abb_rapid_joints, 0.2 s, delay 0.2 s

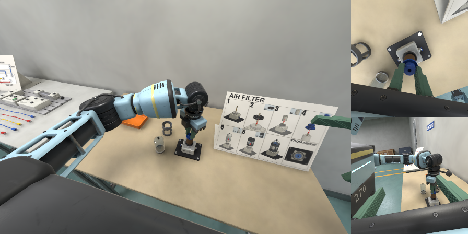R joints 35 43 17 125 -51 79 -39, 341 -230 1226, 6 100 -7, 99 -5 10, 110. L joints 95 17 -80 87 -101 97 28, 493 48 987, 0 0 -100, -65 -76 0, 23. Torso joints 480. Base. Head 15 42. Camera 141 23 1408, 71 20 -67, 26 -96 0
T_ROB_R: MoveAbsJ [34.6,42.9,16.6,125.0,-51.2,78.6,-39.4], vmax, fine, tool0;
T_ROB_R: g_MoveTo 110.0;
T_ROB_L: MoveAbsJ [95.4,17.0,-79.5,87.3,-100.6,97.0,28.2], vmax, fine, tool0;
T_ROB_L: g_MoveTo 22.6;
Set_torso [479.8];
Set_base [0.0,0.0,0.0];
Set_head [15.3,42.2];

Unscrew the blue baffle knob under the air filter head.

T_ROB_R: MoveAbsJ [34.7,42.9,16.5,124.8,-51.2,78.7,-39.5], vmax, fine, tool0;
T_ROB_L: MoveAbsJ [93.5,16.4,-76.7,87.2,-103.2,98.8,76.4], vmax, fine, tool0;
T_ROB_L: g_MoveTo 0.0;
Set_base [-0.1,0.0,0.0];
Set_head [15.2,42.2];
